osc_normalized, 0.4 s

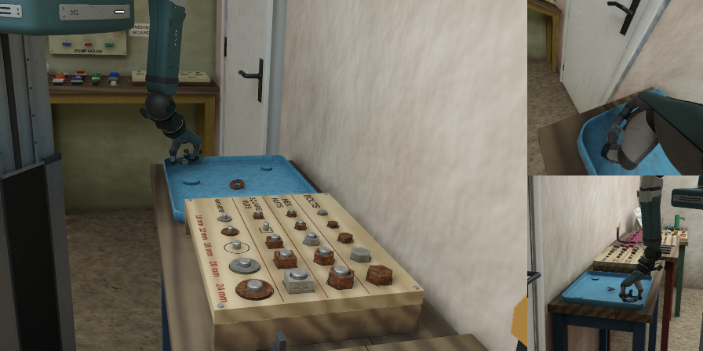R 104 456 17, -23 12 -97, 47 88 0, 7, tips 18 31 106, 18 61 108, 6 44 68. Base. Camera 817 -826 486, -32 89 -32, 93 36 5

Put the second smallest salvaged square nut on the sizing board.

[-0.003, 0.003, 0.105, 0.000, 0.000, 0.000, 0.89, 0.000, 0.000, 0.000, 0.000, 0.000, 0.000, 0.000, 0.000, 0.000, 0.000, 0.000, 0.000]
